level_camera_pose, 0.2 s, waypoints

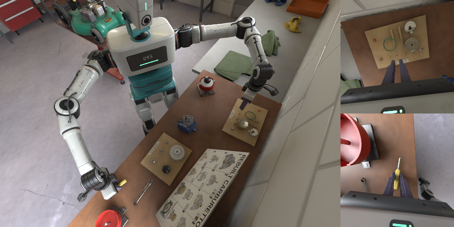R -337 850 78, 0 100 0, -59 0 81, 17. L 361 761 482, 0 100 0, -61 0 -79, 16. Base. Camera 864, -6 86 51, 100 7 0
R416712270500600500441500581017 L590690370500600500439500421016 B500500500

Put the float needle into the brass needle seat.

R416709270500600500441500581000
